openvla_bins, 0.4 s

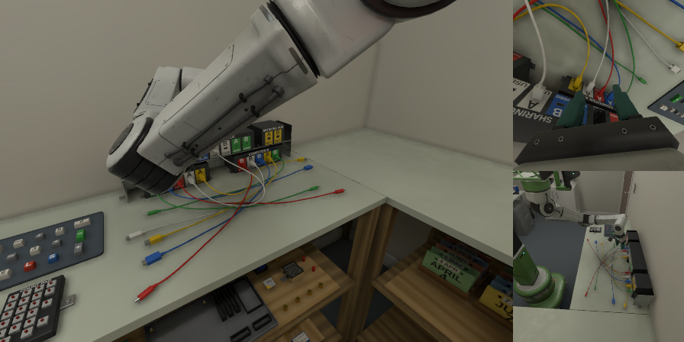R -194 -42 732, -17 85 50, -32 43 -84, 52. Base. Camera 419, -3 -89 -45

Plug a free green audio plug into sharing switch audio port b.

108 154 115 127 76 102 140 128 128 128
